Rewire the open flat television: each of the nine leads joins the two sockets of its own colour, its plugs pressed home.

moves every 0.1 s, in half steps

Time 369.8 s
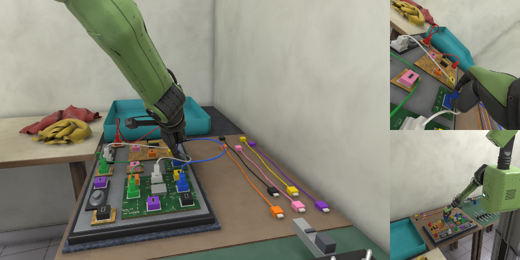C518 R485572414514598517493484598003t511535623i516563626m507545563r490543555e457473345

R503504492501518518500
R506504491501520516500
R503504492501508506500
R496504497500488488500
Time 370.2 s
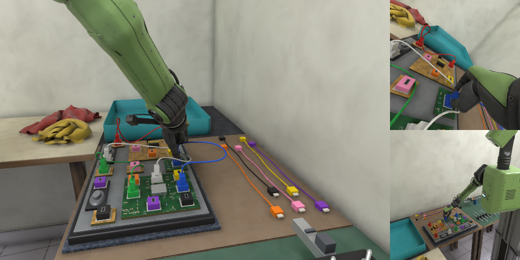C518 R485572414508598517501482598003t511536623i516563626m507545563r490543555e457473345

R493504503498476475500
R496504501502488488500
R500504498505504507500
R503506494499510508500
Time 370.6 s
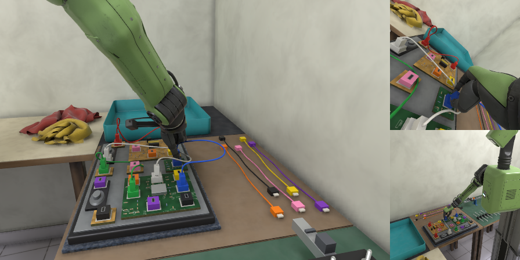C518 R485573414512597519494481598003t511536623i516563626m507545563r490543555e456474345

R501508492492510501500
R501508494495512505500
R503508496502512511500
R503508494502494498500
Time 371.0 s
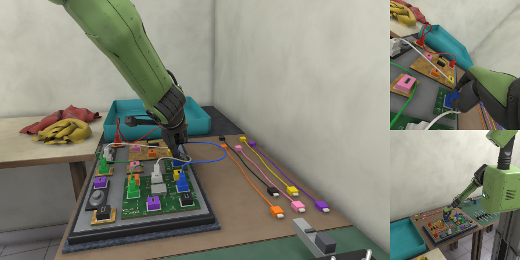C518 R485573414509598517502482598003t510536623i516563626m507545563r490543555e457474345

R500510490501480484500
R499510492500490490500
R501508494499508504500
R503510492
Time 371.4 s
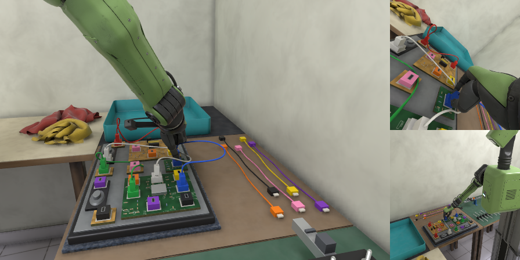C518 R484573414512597519496482598003t510536623i516563626m507545563r490543555e456475345

R503510492498502500500
hold
R501510492
hold
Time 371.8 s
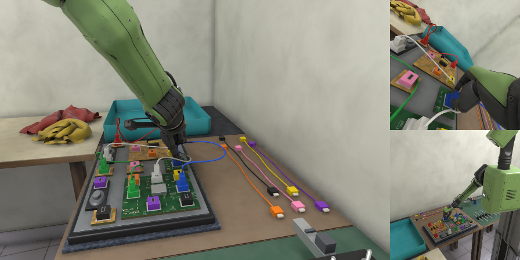C518 R485573414513597518496482598003t510536623i516563626m507545563r490543555e456475345

hold
hold
Rt509536481i507460478
R504510490t510538480i508458477
R502510486499496496500i508458476
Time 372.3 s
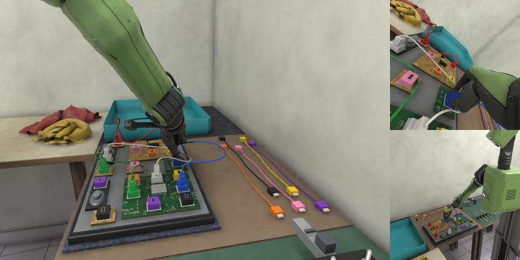C518 R485573414513597518496482598003t510537623i516564626m507545563r490543555e456475345

R502512486499494494500t510538480i508457476
R503510494499508504500
R504508501499522516500
R503510496496516510500
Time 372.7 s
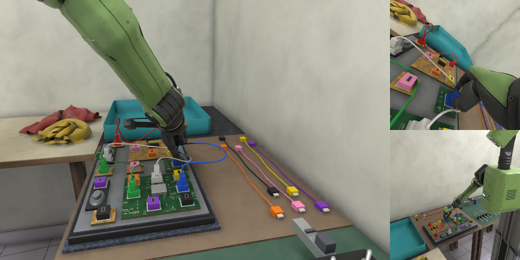C518 R485573414510598518503482598002t509538622i516565626m507545563r490543555e456475344

R504512489494502497500
R504514489497496495500
R501510492502496498500
R503508492503496496500
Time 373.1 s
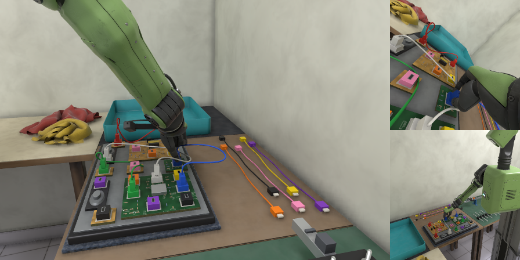C518 R485574413511598519499481598002t510539622i516566626m507545563r490543555e455476344

R503510492499496496500
hold
hold
R503506496
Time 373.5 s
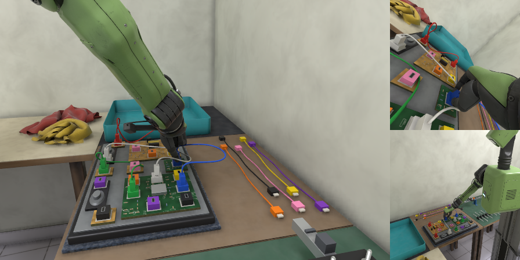C518 R485574413513597519498481598002t511539622i516566626m507545563r490543555e455476344

R500502498498500502500i508455476
R500502500t508526488i506464484m500499502r500499502
Rt506505498i502484495m500499506r500497506
R500502498500500500500t505490502i500500499m500499509r500499507
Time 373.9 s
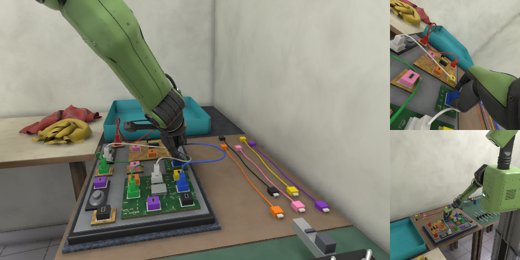C518 R485574414512598518498482598003t511536623i516565626m507544566r490541559e455476344

Rt505488501i500502499m500500506r500500507
Rt505488502i499503500m500500504r500499505
Rt503491501i499502500m499500505
Rt500497501m499500505r500499502
